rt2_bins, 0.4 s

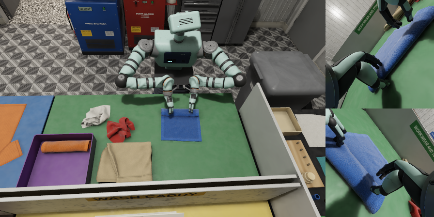R 470 -52 852, 6 0 -100, 99 15 6, 31, tips 12 18 104, 18 61 105, 3 61 106. L 438 98 822, 35 -1 -94, -92 17 -34, 45, tips 11 -11 104, 18 -69 106, 3 -69 105. Base. Camera 1237 -173 1953, -58 5 -81, 2 100 5

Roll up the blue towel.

0 111 128 126 129 122 128 133 128 126 128 128 132 128 128 131 128 128 128 128 128 128 128 100 129 129 128 128 128 128 128 128 128 128 128 128
